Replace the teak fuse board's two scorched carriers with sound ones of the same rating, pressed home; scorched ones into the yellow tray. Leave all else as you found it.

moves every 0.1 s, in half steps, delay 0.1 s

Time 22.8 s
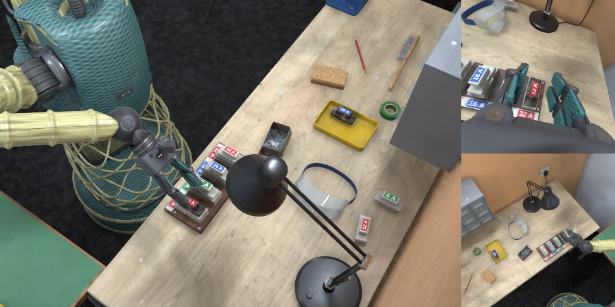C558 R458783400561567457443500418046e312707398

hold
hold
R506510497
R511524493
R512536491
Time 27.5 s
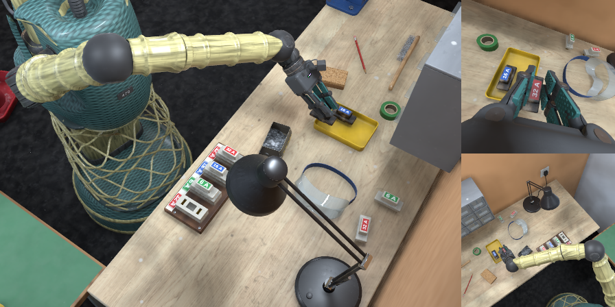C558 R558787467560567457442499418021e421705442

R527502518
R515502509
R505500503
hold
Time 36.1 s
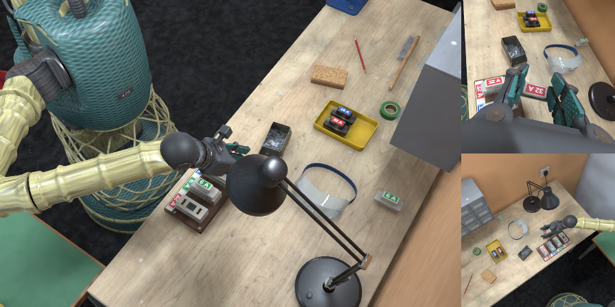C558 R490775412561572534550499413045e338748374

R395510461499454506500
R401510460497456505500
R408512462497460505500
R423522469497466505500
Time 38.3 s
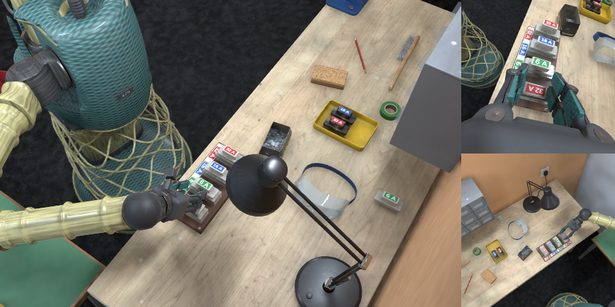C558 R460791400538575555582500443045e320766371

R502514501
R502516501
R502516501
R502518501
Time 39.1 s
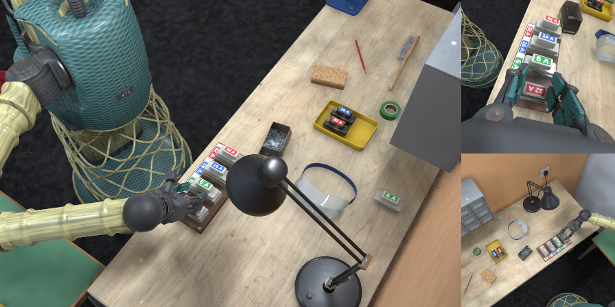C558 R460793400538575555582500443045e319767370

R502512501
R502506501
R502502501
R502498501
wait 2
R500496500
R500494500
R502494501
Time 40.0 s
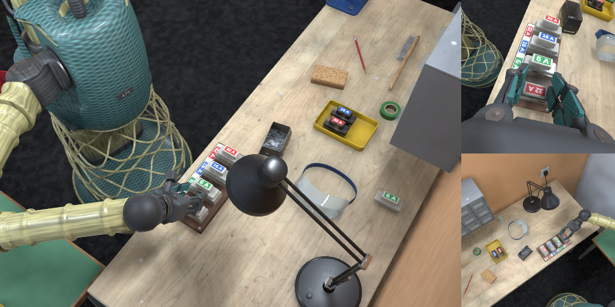C558 R460793400538575555582500443045e319767371

hold
R500494500
hold
hold
R500496500
R500500500500500500523
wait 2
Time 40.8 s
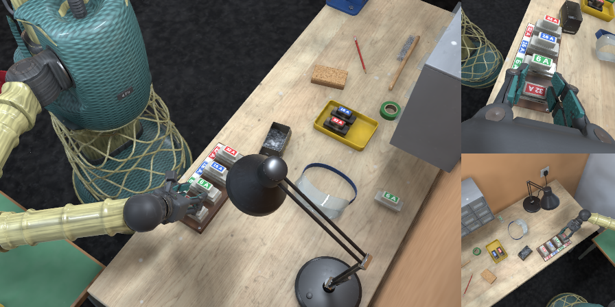C558 R460793400538575555582500443061e319767370

hold
R501498503
R501484503
R499464497
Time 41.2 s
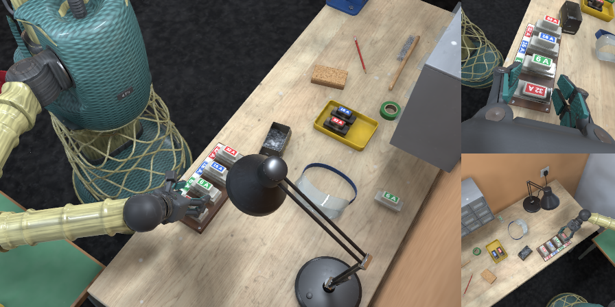C558 R460793400538575555582500443068e319767370

R489444484
R478432471500500500505
R469434458
R467442453500500500504
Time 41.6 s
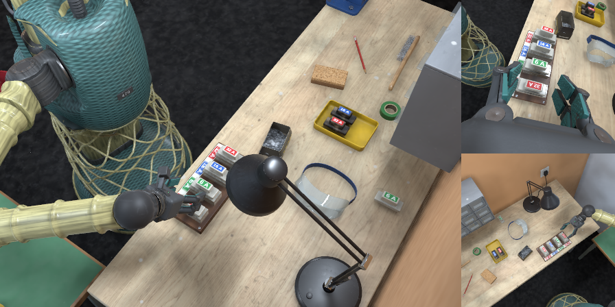C558 R457780395538575555582500443073e318763371

R473454459
R479466469
R486480480
R491488488
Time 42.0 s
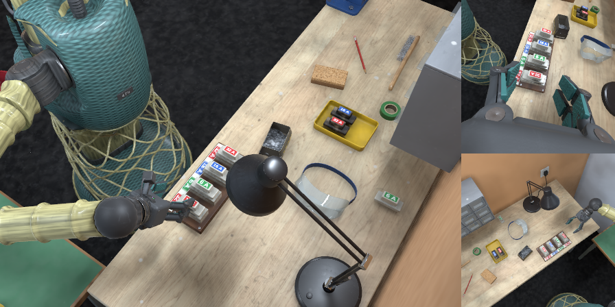C558 R451771386538575555582500443074e315760372

R496494495
hold
hold
hold
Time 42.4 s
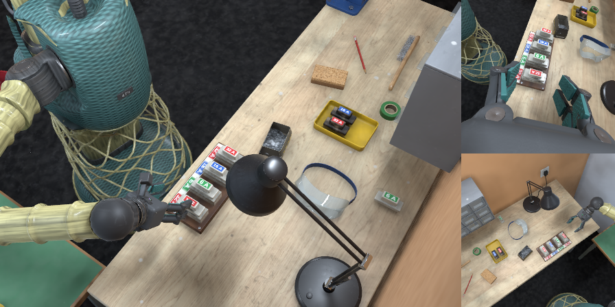C558 R450770385538575555582500443074e314760373

hold
hold
hold
hold
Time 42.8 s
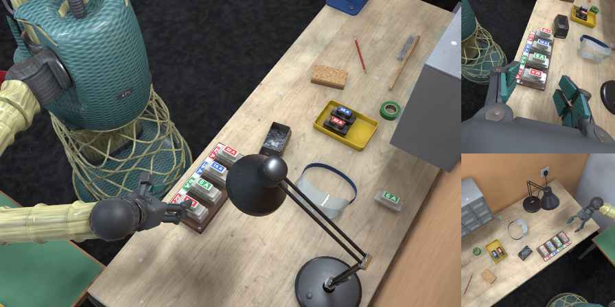C558 R450770385538575555582500443074e314760373

hold
hold
hold
hold
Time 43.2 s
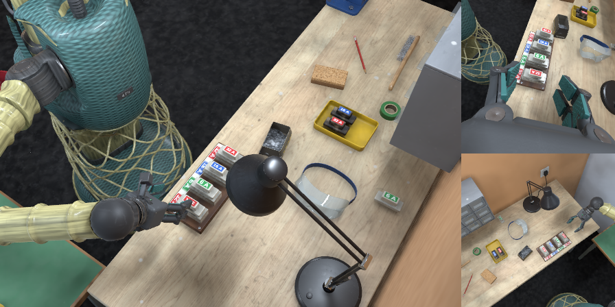C558 R450770385538575555582500443074e314760373

done
